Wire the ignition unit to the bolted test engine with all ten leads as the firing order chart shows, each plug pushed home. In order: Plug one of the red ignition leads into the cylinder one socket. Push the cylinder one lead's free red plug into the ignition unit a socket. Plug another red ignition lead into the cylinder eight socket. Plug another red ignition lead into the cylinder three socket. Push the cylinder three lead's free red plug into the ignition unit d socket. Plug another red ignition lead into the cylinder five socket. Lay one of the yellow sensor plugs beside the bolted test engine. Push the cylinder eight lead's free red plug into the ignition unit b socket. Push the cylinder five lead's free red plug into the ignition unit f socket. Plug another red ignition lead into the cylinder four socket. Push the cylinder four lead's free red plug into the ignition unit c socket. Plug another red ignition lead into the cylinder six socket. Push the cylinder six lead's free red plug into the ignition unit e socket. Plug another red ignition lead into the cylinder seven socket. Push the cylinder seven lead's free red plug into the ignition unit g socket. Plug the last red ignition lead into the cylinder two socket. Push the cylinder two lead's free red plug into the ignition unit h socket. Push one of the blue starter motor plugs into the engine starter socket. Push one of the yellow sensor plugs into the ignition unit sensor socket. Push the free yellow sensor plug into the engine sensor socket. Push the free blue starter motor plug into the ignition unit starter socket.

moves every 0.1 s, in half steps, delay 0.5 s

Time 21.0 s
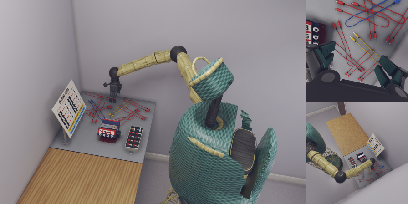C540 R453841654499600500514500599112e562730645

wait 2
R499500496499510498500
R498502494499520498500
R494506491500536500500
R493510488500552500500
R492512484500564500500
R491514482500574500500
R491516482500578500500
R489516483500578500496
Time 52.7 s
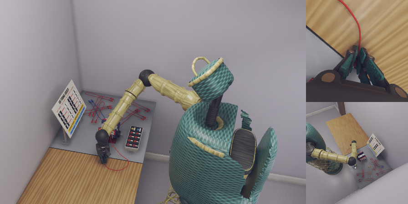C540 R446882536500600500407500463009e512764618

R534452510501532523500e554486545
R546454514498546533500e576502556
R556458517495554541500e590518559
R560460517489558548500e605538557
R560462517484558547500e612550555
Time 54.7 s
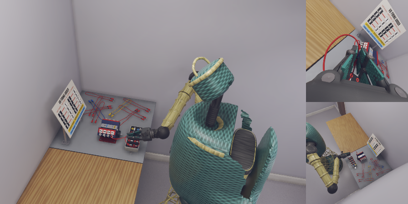C540 R492845561405529514503465594009e605780646

R483540505492500507500
R486528501
R494516500
R498506501
hold
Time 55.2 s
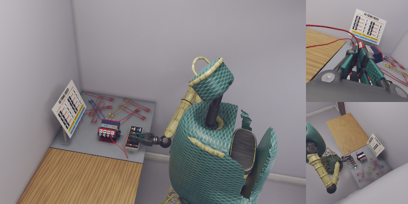C540 R492857567401501514514499599009e605791642

hold
hold
hold
R499498498
hold
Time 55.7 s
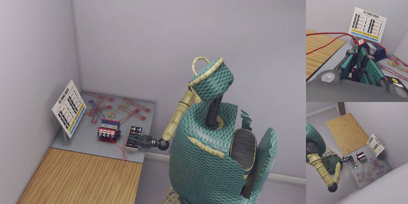C540 R490862567401500514514500599009e603794642

hold
R499500498
hold
hold
hold
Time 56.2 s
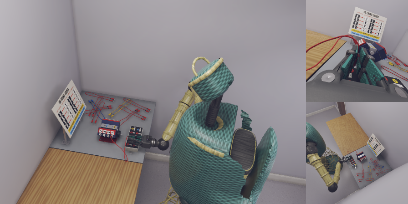C540 R490862567401500514514500599009e603794642

hold
hold
hold
hold
hold
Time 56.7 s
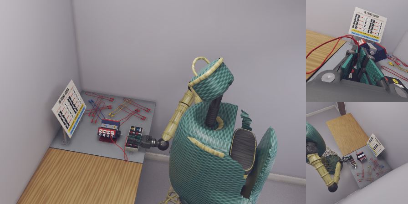C540 R490862567401500514514500599009e603794642

hold
R499502498
R497506499
R497508499
R497508499
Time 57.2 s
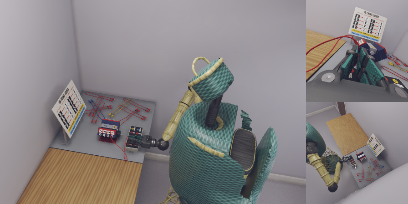C540 R490862567401500514514500599009e603794642

R497508497
R497510497
R497510499
R500510500
R500510500
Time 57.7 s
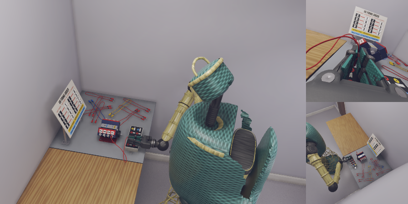C540 R489863567401500514514500599009e602795641

R500510500
R499512498
R499514498
R499514498
R500516500
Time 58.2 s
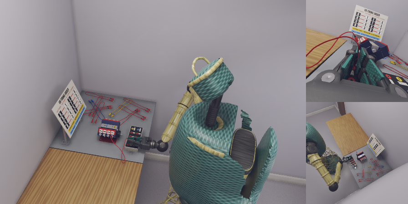C540 R489866567401500514514500599009e601796641

R500520500
R499516498
R500500500500500500500
R500500500499500496500
hold
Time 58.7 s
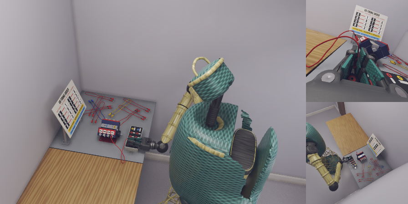C540 R489868567401499514514500599009e600798640

R499500498500500500500
hold
hold
R499500498499500498510
R501500497499500498507
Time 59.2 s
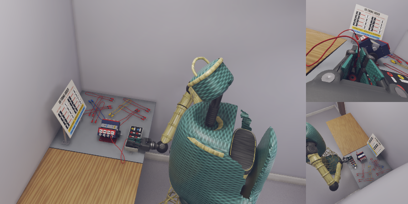C540 R489868567401500514514500599009e600797640

hold
hold
hold
hold
R506498498
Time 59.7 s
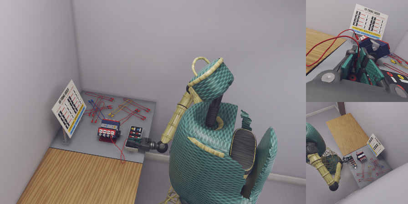C540 R489868567401500514514500599018e600797640

R513496499
R524488501501500497500
R533478506502502493500
R532468526503506480500
R525462548504510466500
R518466566506512457500
R508472574508512450500
